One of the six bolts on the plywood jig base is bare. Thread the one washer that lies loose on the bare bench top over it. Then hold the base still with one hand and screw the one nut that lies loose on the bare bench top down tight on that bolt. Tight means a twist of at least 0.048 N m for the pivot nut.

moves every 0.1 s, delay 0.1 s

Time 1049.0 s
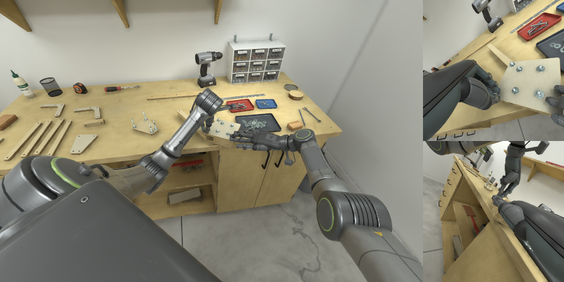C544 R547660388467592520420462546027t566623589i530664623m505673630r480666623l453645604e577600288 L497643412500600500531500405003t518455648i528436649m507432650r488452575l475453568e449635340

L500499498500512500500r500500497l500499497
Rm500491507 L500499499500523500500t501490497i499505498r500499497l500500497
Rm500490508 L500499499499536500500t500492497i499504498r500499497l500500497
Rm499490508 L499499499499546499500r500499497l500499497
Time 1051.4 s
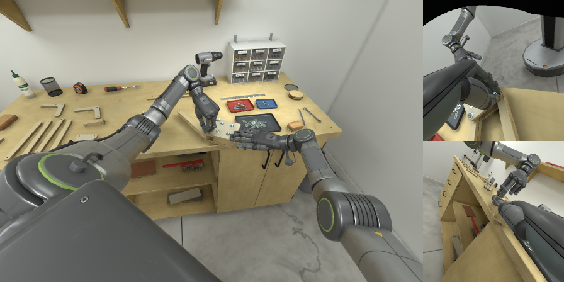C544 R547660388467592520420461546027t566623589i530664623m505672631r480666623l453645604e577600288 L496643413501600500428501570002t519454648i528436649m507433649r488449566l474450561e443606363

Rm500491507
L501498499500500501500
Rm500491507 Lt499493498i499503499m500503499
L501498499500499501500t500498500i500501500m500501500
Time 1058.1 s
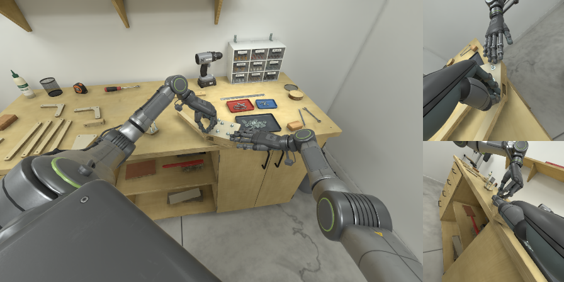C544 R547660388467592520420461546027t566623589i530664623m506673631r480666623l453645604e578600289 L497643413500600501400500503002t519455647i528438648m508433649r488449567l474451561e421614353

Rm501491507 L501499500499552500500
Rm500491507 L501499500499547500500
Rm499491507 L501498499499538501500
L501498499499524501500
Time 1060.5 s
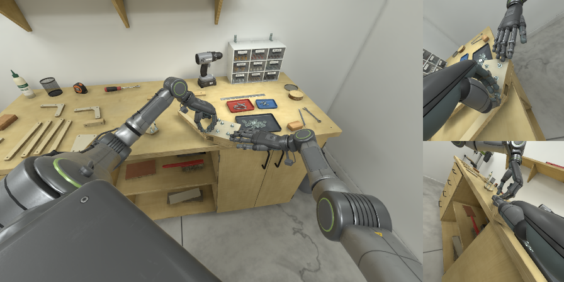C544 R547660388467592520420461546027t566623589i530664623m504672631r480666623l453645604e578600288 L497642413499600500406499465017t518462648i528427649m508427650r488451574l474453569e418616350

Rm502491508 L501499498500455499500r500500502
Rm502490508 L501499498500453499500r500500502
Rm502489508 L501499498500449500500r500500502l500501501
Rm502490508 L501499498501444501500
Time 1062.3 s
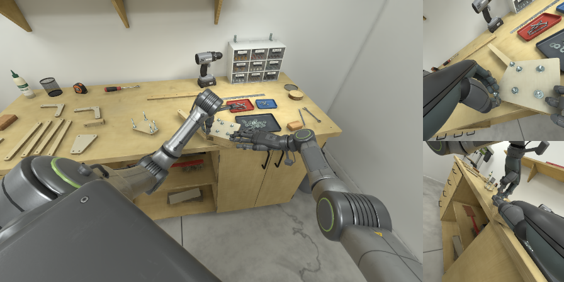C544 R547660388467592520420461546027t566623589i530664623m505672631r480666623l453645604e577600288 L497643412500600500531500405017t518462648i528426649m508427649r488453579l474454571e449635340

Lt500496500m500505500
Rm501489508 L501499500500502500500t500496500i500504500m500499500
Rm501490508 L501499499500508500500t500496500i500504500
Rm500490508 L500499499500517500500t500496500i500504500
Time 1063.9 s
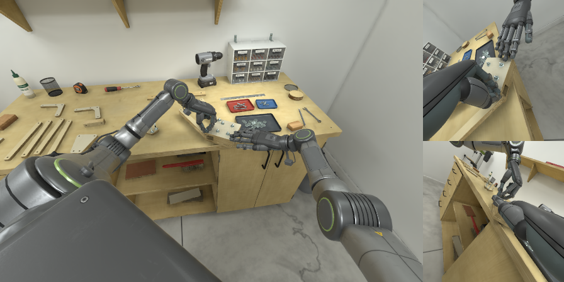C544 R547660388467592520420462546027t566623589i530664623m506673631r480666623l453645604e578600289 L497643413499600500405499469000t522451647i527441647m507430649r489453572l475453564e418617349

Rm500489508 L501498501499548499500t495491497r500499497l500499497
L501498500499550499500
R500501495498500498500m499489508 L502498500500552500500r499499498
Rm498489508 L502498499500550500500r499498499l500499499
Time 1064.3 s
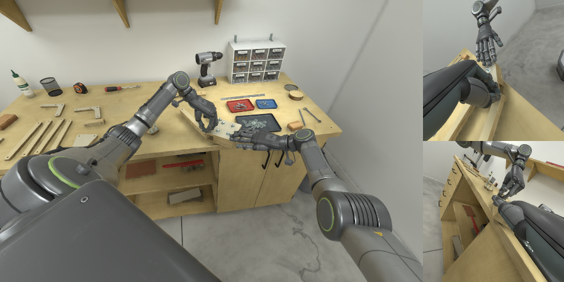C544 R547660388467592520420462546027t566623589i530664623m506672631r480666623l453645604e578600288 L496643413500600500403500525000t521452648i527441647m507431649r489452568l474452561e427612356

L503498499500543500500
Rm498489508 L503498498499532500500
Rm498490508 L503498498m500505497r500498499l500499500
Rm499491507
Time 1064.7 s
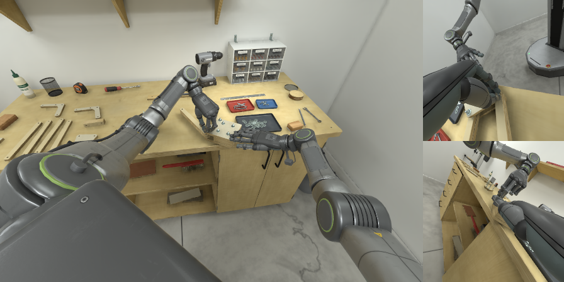C544 R547660388467592520420462546027t566623589i530664623m504672631r480666623l453645604e578600288 L496643413501600500426500567000t520453648i528440648m507431649r488450567l474451561e441607362

R500502496m500492507 Lt495489496
Rm502492507 L502498498500501500500m500505498
Rm503492507
Rm503490508
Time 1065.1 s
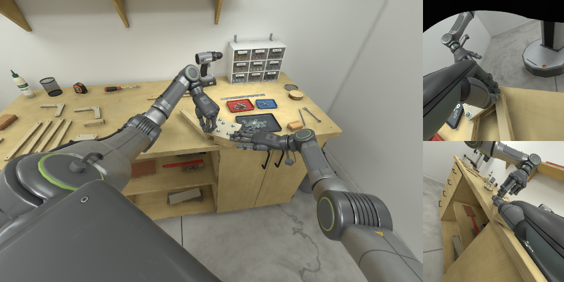C544 R547660388467592520420462546027t566623589i530664623m505673631r480666623l453645604e578599288 L496643413500600500428500569000t520453648i528440648m507431648r488448567l474450561e444606363

R499501495 L503498499t496490496i499501499m500504498
Rm501489508 Lt498496499i500501500m500502499
Rm499489508 L503498498500499500500t500499500i500499500m500499500
L502497498500496500500t500501500
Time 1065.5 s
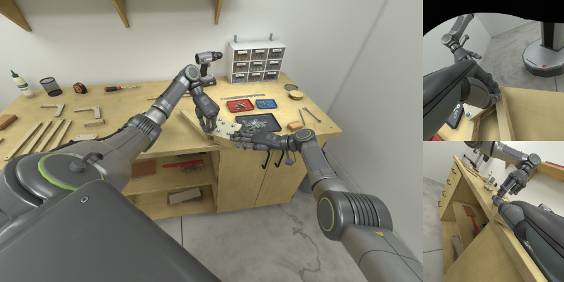C544 R547660388467592520420461547027t566623589i530664623m506672631r480666623l453645604e578600288 L496643413500600500428500569001t520454648i527440648m508431648r488448567l474450561e444606363

Rm498489508 L502498498500493500500i500499500m500498500
L501498499500485500500t499500499i500498500m500498500
Rm498490508 L500498498500476500500t499501499i500497500m500497500
L500497498501465500500t498505499i501492500m500494500r500501502l500501502
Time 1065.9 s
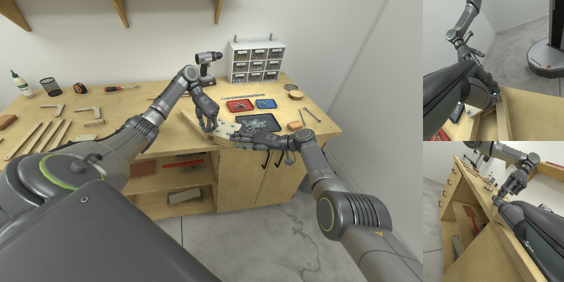C544 R547660388467592520420461546027t566623589i530664623m505672631r480666623l453645604e577600288 L497643413500600500420500560005t521457648i527438648m508429648r488448567l474450561e441607362

Rm499491508 L500498497500458500500t497506499i501491501r500503504l501502504
Rm500490508 L499498498500453500500t498504500m500498501r500503508l501503507
Rm501489508 L499499498500452499500i500496501r500500505l500501504
Rm502490508 L500499498501453499500i500498501m500502501r500500503l500500504
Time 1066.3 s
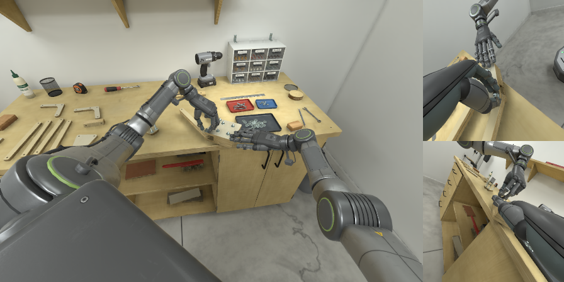C544 R547660388467592520420461546027t566623589i530664623m504672631r480666623l453645604e578600289 L497642413499600500400499507018t518462648i528429649m508424649r488451574l474453567e425612355

Rm502490508 L501499497501454499500m500502500r500500502l501500502
Rm503489508 L501499497501455499500i500499500r500500502l501500502
Rm502490508 L501499498501455499500r500500502l501500502
L500499498501454499500r500500502
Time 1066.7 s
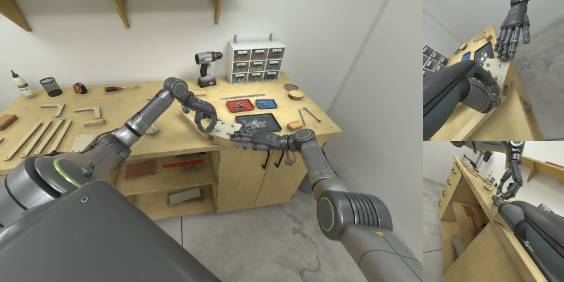C544 R547660388467592520420461546027t566623589i530664623m505672631r480666623l453645604e578600289 L497642413499600500408499460018t518462648i528427649m508426649r488451576l474453569e418616350

Rm501489508 L501499498501454499500l500501501
Rm501490508 L501498498501451500500r500501502l500501501
L501499498500447500500
Rm500489508 L502499499500443500500m500501500
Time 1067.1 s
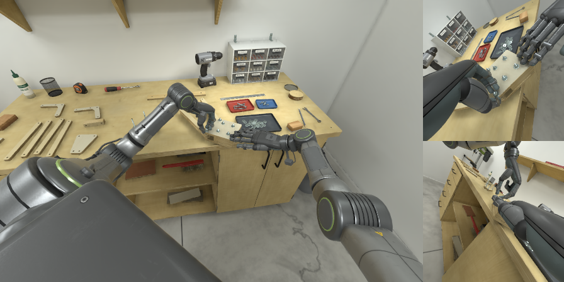C544 R547660388467592520420461547027t566623589i530664623m505672631r480666623l453645604e578600289 L497642413500600500444500417018t518462648i528427649m508426649r488452578l474454571e419623344

Rm500490508 L502500499500440501500
L502500498500444501500
Rm500489508 L502501497500452501500
Rm500490508 L501501497500467502500
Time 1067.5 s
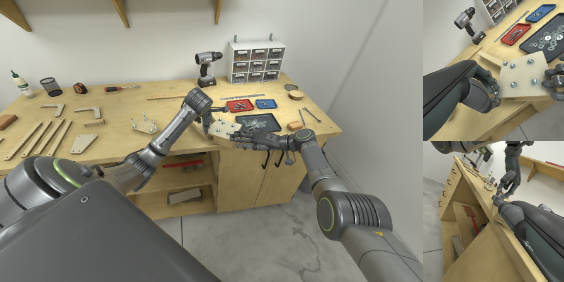C544 R547660388467592520420461546027t566623589i530664623m505672631r480666623l453645604e577600289 L497643413502600500509500400017t518462648i528427649m507427649r488452578l474454571e438632342

L501501498500482502500
Rm500489508 L500500498
Rm500489508
hold
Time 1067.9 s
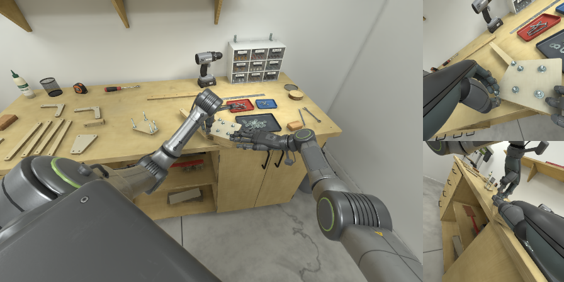C544 R547660388467592520420461546027t566623589i530664623m505672631r480666623l453645604e577600289 L497643413500600500531500405017t518462648i528427649m508427649r488452578l474454571e448635340

Rm500489508
Rm501489508 L501499499t500499500i500499500m500502500
L501499501t500496500m500505500
Rm501490508 L502499503t500496500m500505500
L502499503t500496500m500505500
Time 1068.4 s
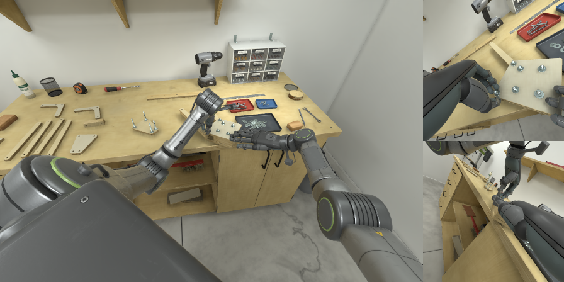C544 R547660388467592520420462546027t566623589i530664623m505672631r480666623l453645604e577600289 L497643413500600500531500405016t518461648i528426649m508429649r488452578l474454571e449635341

Rm501491507 L502499501500503500500t500496500m500501499
L501499499500511500500t500496500
L500499499500522500500t500496500
L499499499500535500500t500496500
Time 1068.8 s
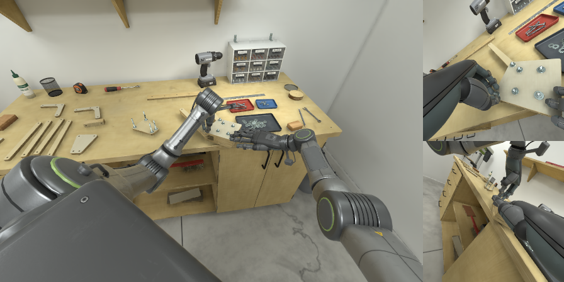C544 R547660388467592520420461546027t566623589i530664623m505672631r480666623l453645604e577600289 L498643414500600500526500404010t518456648i528426649m507430649r488452578l474454571e448634341

L499499499500545500500t500498499i500501500m500502499
L498499499500551499500t500493497i499503499m500504498r500500498l501500498
L498499499500553499500t500488496i499506499m500506498r500500496l501499497
L498498499500552499500t500487496i499505499
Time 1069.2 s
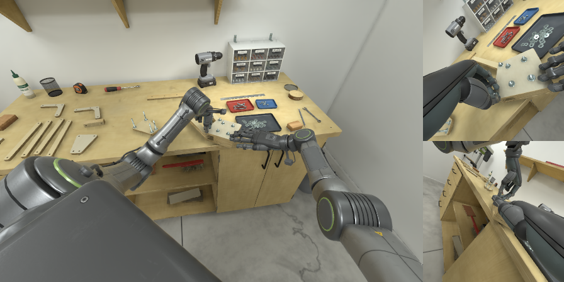C544 R547660388467592520420462547027t566623589i530664623m505672631r480666623l453645604e577600289 L498643414499600500479500402008t519455648i528427649m508431649r488452578l475454571e433630342

L499498499500551499500m499506498r500500496l501499497
L500498500499549498500t499489496i500501499m499508497r500500497l501499497
L500499501499547498500t498490496r500500497
L500498501499545498500r500499497l500500497
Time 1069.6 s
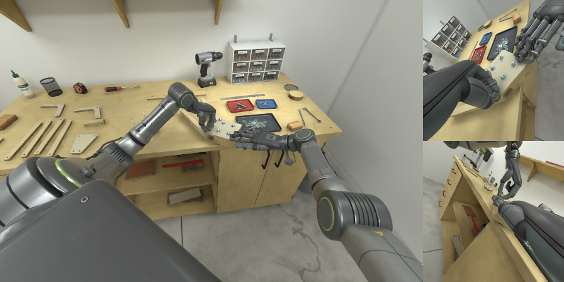C544 R547660388467592520420462547027t566623589i530664623m505672631r480666623l453645604e578599289 L497643414498600500426499433004t520453648i527432648m507431649r488452573l475452566e419621346

L500498500500545499500r500499497l500500497
L501498500500545499500
Rm501491507 L501498500500547499500r499499497l500499498
L502498499499548499500
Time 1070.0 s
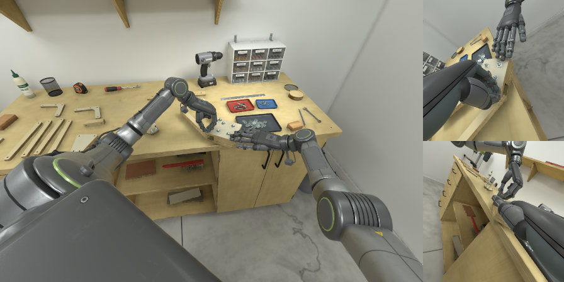C544 R547660388467592520420462546027t566623589i530664623m505672631r480666623l453645604e578600289 L497643414499600500402499481004t520453647i527432647m507432649r489451570l475452563e420615351

L502498499499550499500
Rm501492507 L503498498499551500500t497490497i500501500r500498499l500499499
Rm500492507 L503498498499547500500
L503498497499540500500m500503498r500498499
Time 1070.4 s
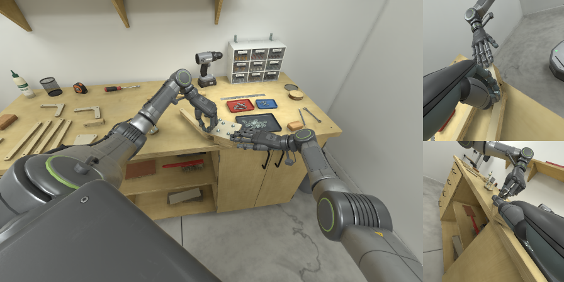C544 R547660388467592520420462546027t566623589i530664623m506672631r480666623l453645604e578600288 L497643415500600501407500538002t520452647i528431647m507434648r488450568l474451561e433610359

Rm499490508 L502497497499527500500
Rm499489508 Lt498490496i499504499m501500500
L502498498500505501500
Li499504499
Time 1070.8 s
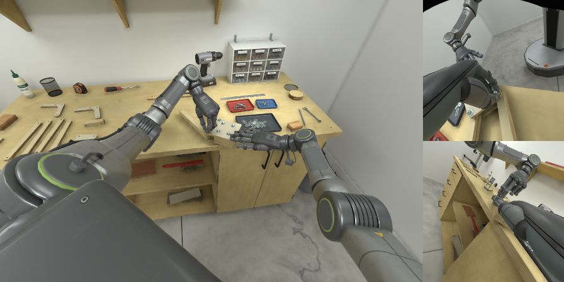C544 R547660388467592520420461546027t566623589i530664623m504672631r480666623l453645604e578600288 L497643414501600500428501569001t518452647i528431648m507436647r488448567l474450561e444605364

Rm500490508 Lm500501500
Rm501490508 Lt499491497
Rm502490508 Lt500494498i499503499
Rm503490508 Lt500499500i500501500m500500499
Rm503490508 Lt500501500i500499500m500499500
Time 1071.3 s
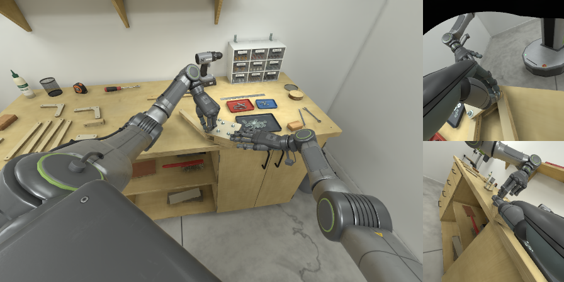C544 R547660388467592520420461546027t566623589i530664623m504671632r480666623l453645604e578600288 L497643415500600500428500569001t518452647i528431648m507436648r488448567l474450561e445605364

Rm504490508
Rm503490507 Li500499500m500498501
Rm503491507 Lt500500499i500498500m500498500
Rm502491507 Lt500503499i500496500m500496500
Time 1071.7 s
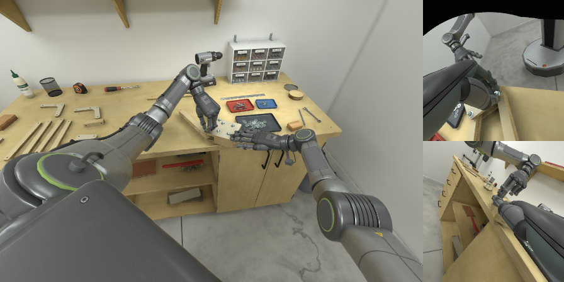C544 R547660388467592520421461547027t567623589i530664623m506672631r480666623l453645604e578600288 L497643414500600500428500569005t518454647i528429648m507434648r488448567l474450561e445605364

Rm501490508 Lt499509500i500492500m500492500r500502503l501502503
Rm500490508 Lt499511501i500494501m500492501r500501503l501503504
Rm499489508 Lt500507501r500502507l501502507
L499498498t500502501i500500501l500501505
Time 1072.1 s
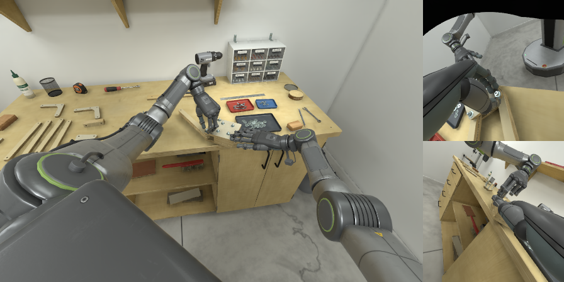C544 R547660388467592520421461547027t566623589i530664623m505672631r480666623l453645604e577600288 L497643414500600500428500569022t518464647i528422649m507426648r488450570l475453564e445605364

Rm499489508 L499495499500498500500i500502500m500499501l500500504
L500492499500495500500r500500502
Rm500490508 L500487499500489500500i500502500r500500502l501500502
Rm501490507 L500485498500484500500r500500502
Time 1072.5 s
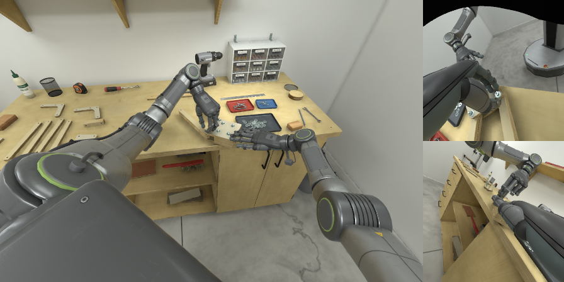C544 R547660388467592520420461546027t566623589i530664623m504671632r480666623l453645604e577600288 L497642414500600500426500567022t518464648i528423649m507425649r488451575l474453569e444605364

Rm502491507 L499484498500481500500r500500502l500500502
Rm503491507 L500486498500482499500r500501502l500500501
Rm503492507 L500490498500488499500
Rm504492507 Lr500501501
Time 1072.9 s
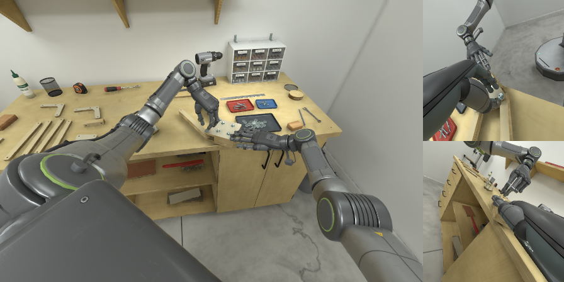C544 R547660388467592520420461547027t567623589i530664623m505672631r480666623l453645604e578600288 L497636414500600500413500549022t518464648i528424649m507425649r488452578l474453571e436606362

L500498499500498500500
Rm503491507 L500499499
Rm502490507
Rm500490507
Rm499490508 Lt500503500i500496501m500501499
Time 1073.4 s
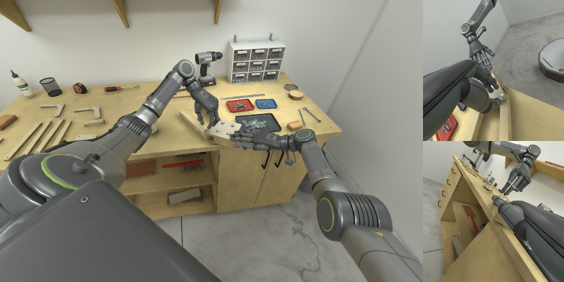C544 R547660388467592520421461547027t566623589i530664623m506672631r480666623l453645604e577600288 L497636414500600500412500547022t518464648i528424649m507425649r488452578l474453571e435606362

Rm499490508 Lt500515502i499482503m499513488
Rm499490508 Lt500530502i497467502m499524466
Lt501536500i493462498m500521450
Lt500532497i494473497m501508457
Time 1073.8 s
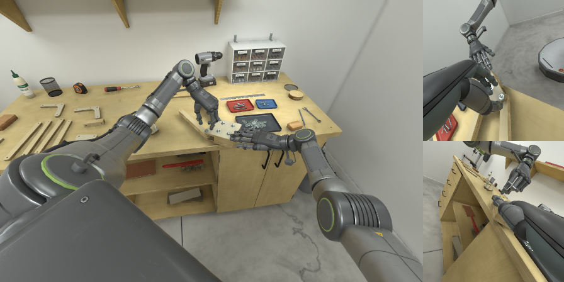C544 R547660388467592520420461546027t566623589i530664623m504672631r480666623l453645604e578600288 L497636414500600500412500547039t518479650i527405652m506440633r488452578l474453571e435606362

Rm501489508 Lt500521496i493484496m501501479
Rm502489508 Li496494498m500500494
Lt500504499m500499496
Rm503490508 Lt500499501i499503501
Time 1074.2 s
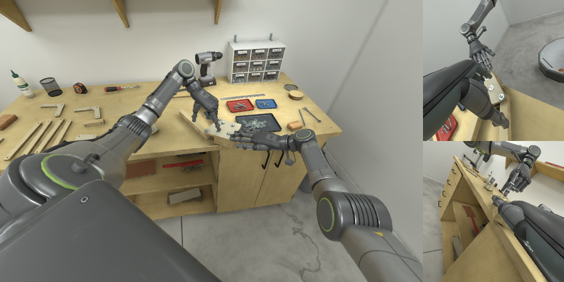C544 R547660388467592520420461546027t566623589i530664623m504671632r480666623l453645604e578600288 L497636414500600500412500547081t518512647i518376648m507449592r488452578l474453571e436606362

L500499499500496500500t500491501i500508501
Rm503491507 L500499499500491500500t500488501i500511501
L500500499500483500500t500489500i500511500
L500501499501475500500t500493500i500509500
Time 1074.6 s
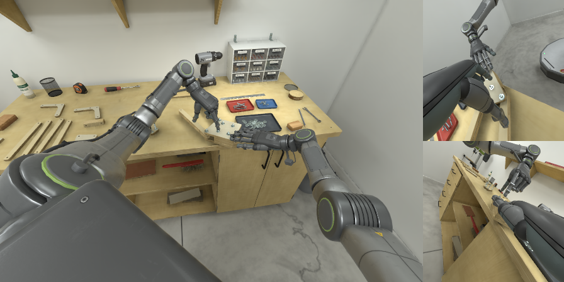C544 R547660388467592520420461547027t567623589i530664623m506672631r480666623l453645604e577600288 L497636414500600500410500543072t518506648i518385649m507448589r488452578l474453571e434606362

Rm501490508 L500502500501469500500i500510500
Rm501489508 L500502499501466499500t500498499i500510497
Rm500489508 L500502499500466499500t500495500i500511491
L500502499500466499500t500491500i500510486
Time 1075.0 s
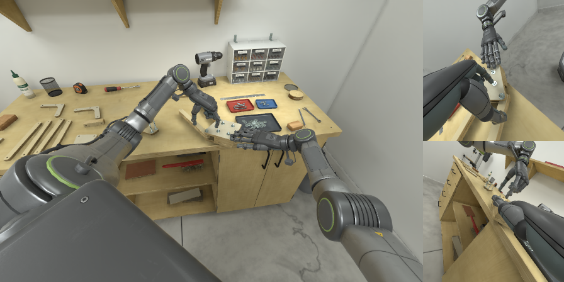C544 R547660388467592520421461547027t567623589i530664623m505672631r480666623l453645604e578600288 L497637415499600500401499511058t518499648i518399648m507448589r488452578l474453571e426609357

Rm500490508 L501502500500466499500t500491497i501509484
L501502500501466499500t500490491i502508489
Rm501491507 L501501499501466500500t501489484i502509495
L500502498500466500500t501490483i501510499
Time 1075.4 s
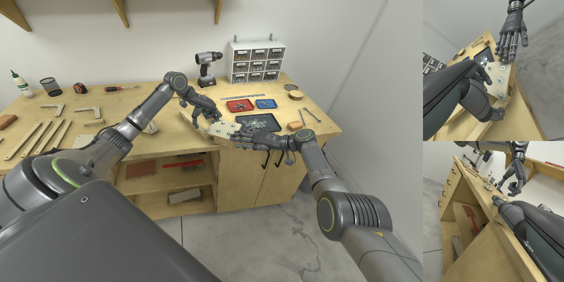C544 R547660388467592520420461547027t566623589i530664623m504672632r480666623l453645604e578600288 L497638415500600500405500470039t518487645i519412630m507448589r488452578l474453571e419613352

Rm502490508 L500501498500466500500t501490489i501511501
Rm502489508 L500501499500466500500t501491495i500505500
L500501499501466500500t501491499i500504500
Rm503489508 L500501498501466500500
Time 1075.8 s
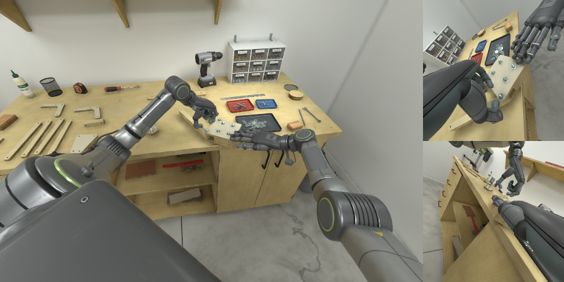C544 R547660388467592520420461547027t567623589i530664623m505672631r480666623l453645604e578600288 L497639415500600499425500434020t519473628i521424630m507448588r488452578l474453571e418618348

L499501498501466500500t501494500i500502500
Rm503490508 L500501498500466500500t500498500
L500501498500466500500t500498500
L500501498500466501500t500497500
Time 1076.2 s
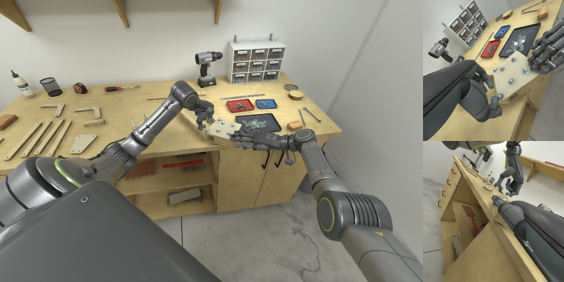C544 R547660388467592520421461547027t566623589i530664623m505671632r480666623l453645604e578600289 L497640415501600500457500410011t520466628i521425630m507448588r488452578l474453571e424624345

Rm502490508 L499501498500467501500t500500499i500502499
Rm501489508 L500501497500470501500t501497498i501505498m500500497r500500498l501500498
Rm500489508 L500501497500475501500t500501500i500501500m501500500r499500500l501500500
L500501497499481501500t500499500i500501500m501500500r500500499
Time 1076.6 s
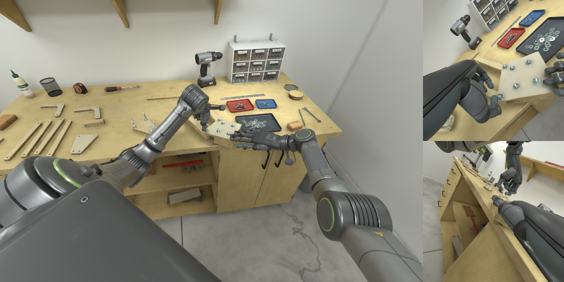C544 R547660388467592520421461547027t566623589i530664623m506672631r480666623l453645604e577600288 L496640415501600500496500400009t520464627i521427629m507448587r488452578l475453571e435630343

L500501498499485501500t500499501i500498501m500500502r500500501l500500501
Rm500490508 L500502499500488501500
L501503499500491501500i500499500
Rm501490508
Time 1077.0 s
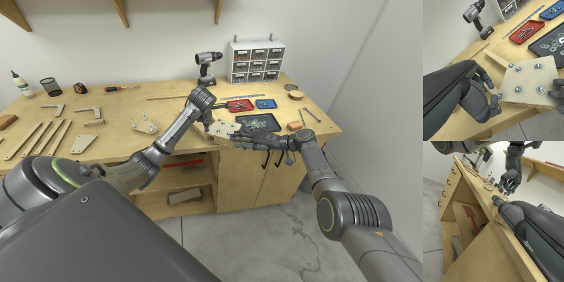C544 R547660388467592520420461547027t566623589i530664623m504671632r480666623l453645604e577600289 L496641414501600500518500402008t521463628i521426630m508448588r488452578l475453571e444632342

hold
Rm502489508
Rm503489508
hold
hold
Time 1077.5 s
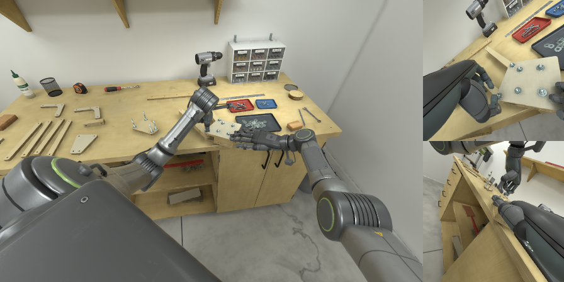C544 R547660388467592520420461547027t567623589i530664623m505671632r480666623l453645604e577600289 L496642414500600500521500402008t521462628i521426630m508448588r488452578l475453571e444633342

L500503497500496500500
L500508497500493500500
Rm502490508 L501511497500491500500
L500511498500491500500
L500508498500493500500
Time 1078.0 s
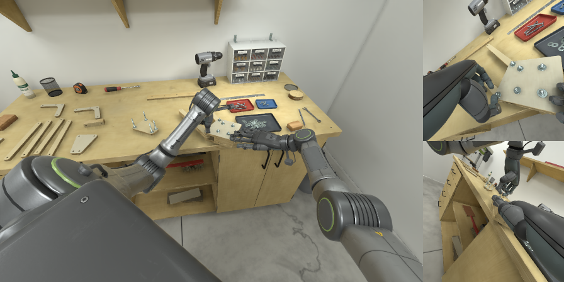C544 R547660388467592520421461547027t566623589i530664623m505671632r480666623l453645604e577600289 L496644414500600500527500404008t521462628i521426630m508448588r488452578l475453571e447634341

Rm501490508 L500506498500495500500
hold
hold
Rm500490508
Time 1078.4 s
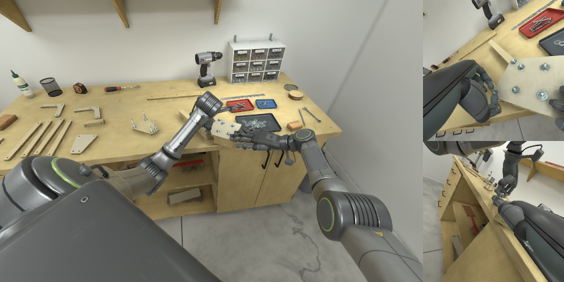C544 R547660388467592520421461547027t567623589i530664623m505672631r480666623l453645604e577600289 L496647414500600500534500406008t521462628i521426630m508448588r488452578l475453571e449636339

hold
Rm500490507
Rm501491507
Lt500497500i500503500
Rm502490507 Lt500495500i500505500
hold
Rm503489508 Lt500497500i501505500
